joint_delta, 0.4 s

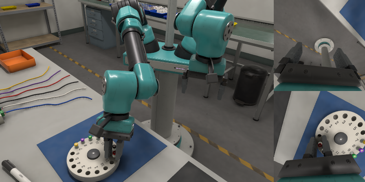R joints -22 78 46 -33 44 -151, 876 60 43, 39 7 -92, 17 -99 0, 19. L joints -6 37 96 -26 52 23, 654 257 162, 0 0 -100, 0 -100 0, 94. Camera 1232 265 500, -79 -30 -53, -36 93 0

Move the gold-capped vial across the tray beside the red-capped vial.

R498494498504507496500
